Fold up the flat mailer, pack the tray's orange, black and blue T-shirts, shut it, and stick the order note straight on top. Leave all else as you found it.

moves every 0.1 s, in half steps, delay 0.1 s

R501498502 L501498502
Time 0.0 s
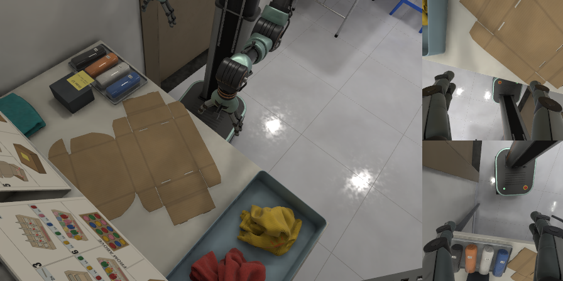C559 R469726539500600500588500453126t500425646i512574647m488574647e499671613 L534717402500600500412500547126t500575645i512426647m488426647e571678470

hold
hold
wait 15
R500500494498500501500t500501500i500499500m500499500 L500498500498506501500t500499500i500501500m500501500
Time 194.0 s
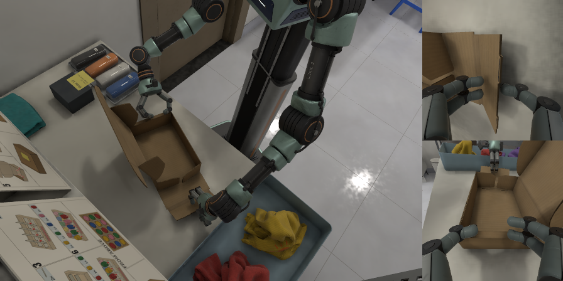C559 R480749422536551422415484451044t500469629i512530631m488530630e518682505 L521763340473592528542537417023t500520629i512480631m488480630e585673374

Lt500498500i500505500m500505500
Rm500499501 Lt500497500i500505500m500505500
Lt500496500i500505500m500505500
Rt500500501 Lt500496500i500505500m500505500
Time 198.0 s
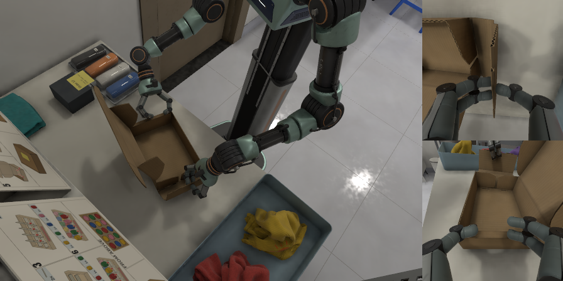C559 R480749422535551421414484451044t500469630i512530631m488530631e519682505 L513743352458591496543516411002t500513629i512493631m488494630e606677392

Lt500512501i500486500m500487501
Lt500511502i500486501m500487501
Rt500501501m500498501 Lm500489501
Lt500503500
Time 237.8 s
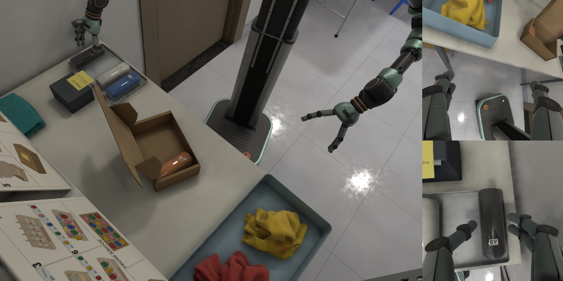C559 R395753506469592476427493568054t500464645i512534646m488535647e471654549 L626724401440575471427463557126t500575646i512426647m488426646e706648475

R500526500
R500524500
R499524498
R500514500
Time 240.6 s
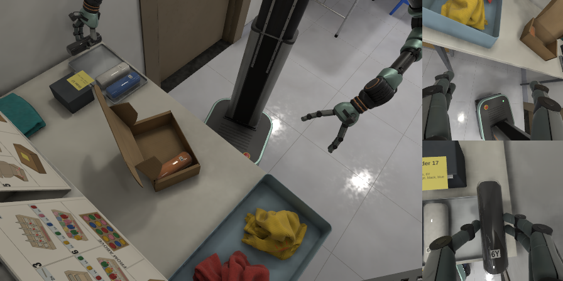C559 R398739502468592476429493570038t500471645i512525646m488527646e465636559 L626724401440575471427463558126t500575646i512426647m488426646e706648475

R596490431493508494500
R597498424493510494500
R595498425493510494500
R593498425493510494500
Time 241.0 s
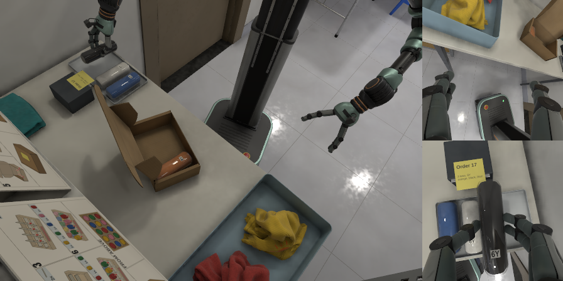C559 R416737490469592475432498574038t500471645i512525646m488527646e466637561 L626724401440575471427463557126t500575646i512426647m488426646e706649475

R595498425493510494500
R595498425494508496500
R596498426494508496500
R596498426494508496500
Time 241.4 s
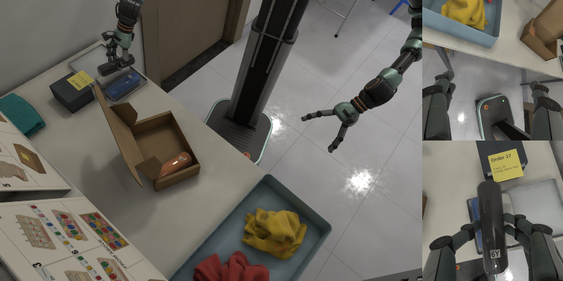C559 R438737472471592473438504578038t500472645i512525646m488527646e480657558 L626724401440575471427463558126t500575646i512426647m488426646e706648475

R597498424494510496500
R594498423494510496500
R593498425494508496500
R592498422493508494500
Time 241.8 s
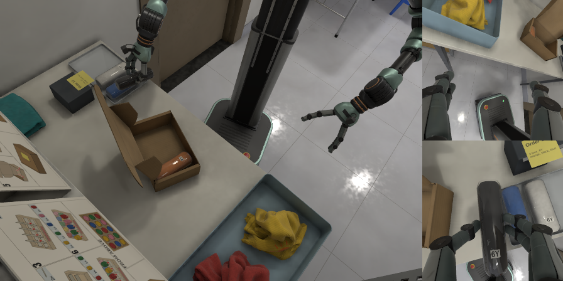C559 R458737457472591471444509582038t500472645i512525646m488527646e500675547 L626724401440575471427463557126t500575646i512426647m488426646e706648475

R587498419493508494500
R577500410492504495500
R566500404490498495500
R557502399489494494500
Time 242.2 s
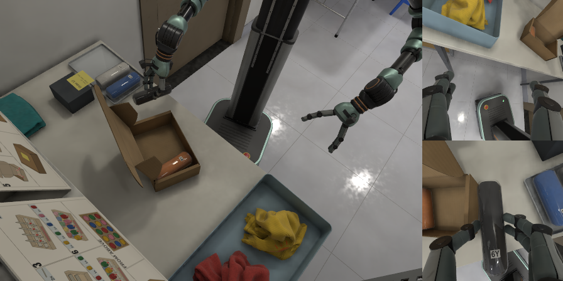C559 R476737438474591467448515584038t500472645i512525646m488527646e520684530 L626724401440575471427463557126t500575646i512426647m488426646e706649475

R550502397489494494500
R540504392490496495500
R530504390492496497500
R521506387
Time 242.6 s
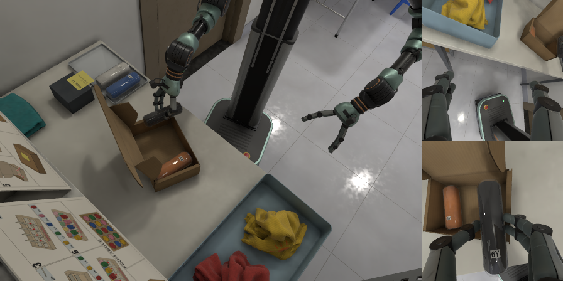C559 R485738418478589461446522581038t500472645i512525646m488527646e527684515 L626724400440575471427463557126t500575646i512426647m488426646e706649475

R515512389
R508538411
R502562439
R497560471
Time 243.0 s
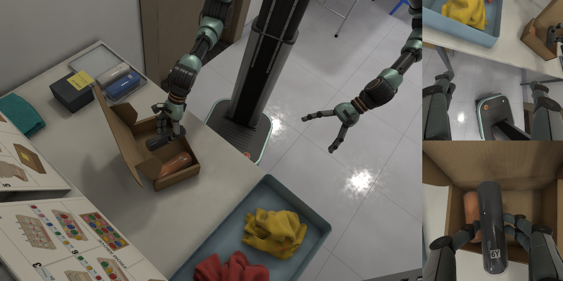C559 R489745394480589460445524580038t500472645i512525646m488527646e526678490 L626724400440575471427463557126t500575646i512426647m488426646e706648475

R496542495
R496534506
R498532505
R500532504
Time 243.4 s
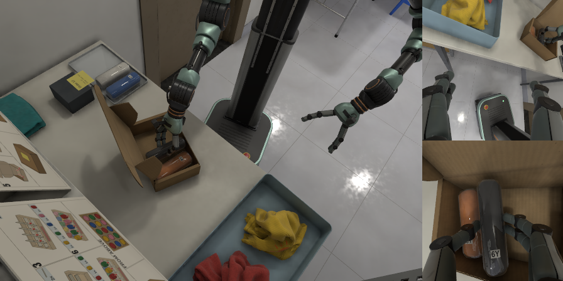C559 R489754391480589459445524580038t500472645i512525646m488527646e523676487 L626724401440575471427463557126t500575646i512426647m488426646e706648475

R500530504
R499518503
hold
hold
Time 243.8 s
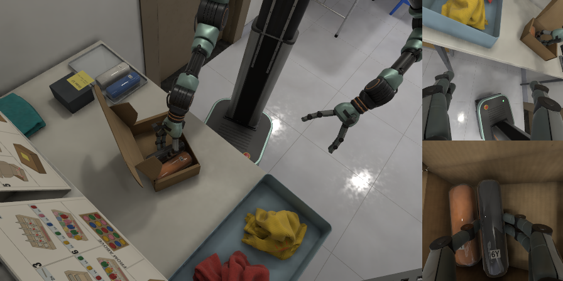C559 R489760391480589459445524580037t500472645i512525646m488527646e522676485 L626724400440575471427463557126t500575646i512426647m488426646e706648475

hold
hold
R499498503
R497498503
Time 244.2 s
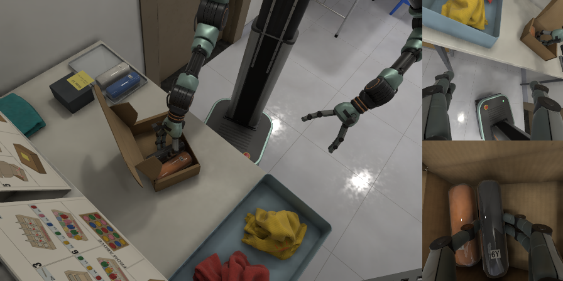C559 R489760392480589459445524580037t500472645i512525646m488527646e522676485 L626724401440575471427463557126t500575646i512426647m488426646e706648475

hold
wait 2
Rt500506499i500497499m500495499
R499498503t500501500i500499500m500499500
Rt500499500i500502500m500502500
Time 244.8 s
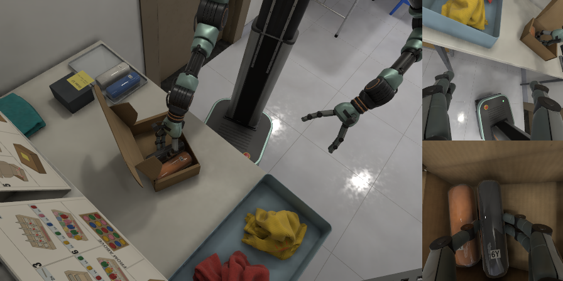C559 R488759392480589459445524580038t500471645i512525646m488527646e522676485 L626724400440575471427463557126t500575646i512426647m488426646e706648475

Rt500497500i500503500m500503500
R499498503t500497500i500504500m500503500
Rt500495500i500507500m500505500
Rt500495500
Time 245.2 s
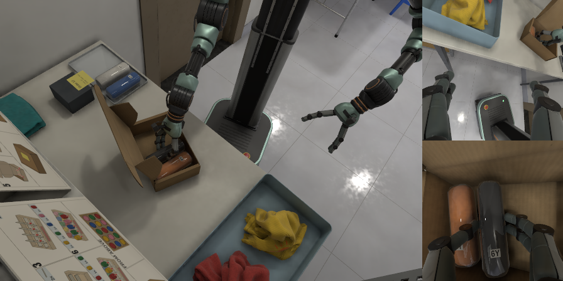C559 R488760392480589459445524580045t500468645i512529646m488531646e522676485 L626724400440575471427463557126t500575646i512426647m488426646e706648475

Rt500495500
Rt500496500
Rt500497500
hold
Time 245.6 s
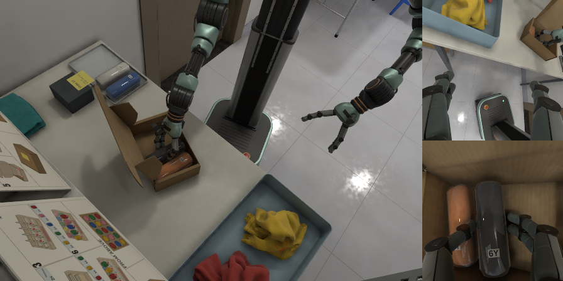C559 R488760392480589459445524580054t500463645i512534646m488534646e522676485 L626724400440575471427463557126t500575646i512426647m488426646e706648475

hold
R500492504
R501478508
R502468512t500501500
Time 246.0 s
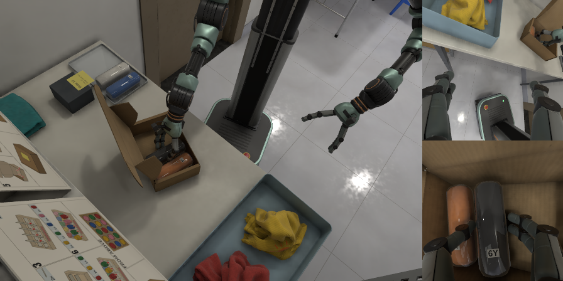C559 R488759392480589459445524580055t500462645i512534646m488535646e523676487 L626724400440575471427463557126t500575646i512426647m488426646e706648475

R501466513t500502500
R501468513
R501468513
R497452525501502502500
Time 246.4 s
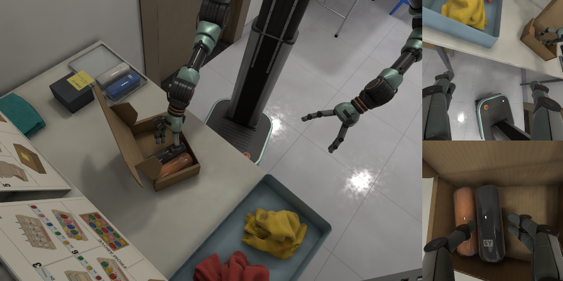C559 R489753394480589459445524580054t500463645i512534646m488535646e525678490 L626724401440575471427463557126t500575646i512426647m488426646e706648475

R490428547503502501500
R483428573503502501500i500501500m500501500
R475450597503500501500
R472474611504500500500
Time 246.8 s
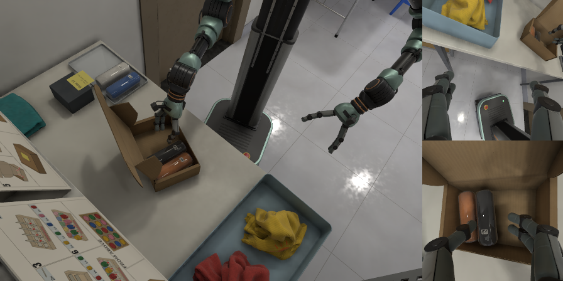C559 R487739405478589460446523581054t500463645i512534646m488535646e527683505 L626724400440575471427463557126t500575646i512426647m488426646e706648475

R467486616505502502500
R463492615
R456496609505498502500
R445500601506494504500
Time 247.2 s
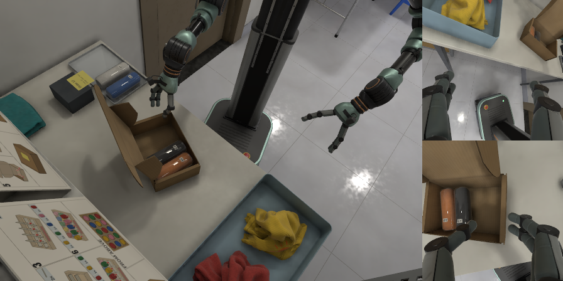C559 R480736426477590463446520582054t500463645i512535646m488535646e523685522 L626724401440575471427463557126t500575646i512426647m488426646e706648475

R430506596508488505500
R419510591509484507500
R417510586509484507500
R418510587509484507500
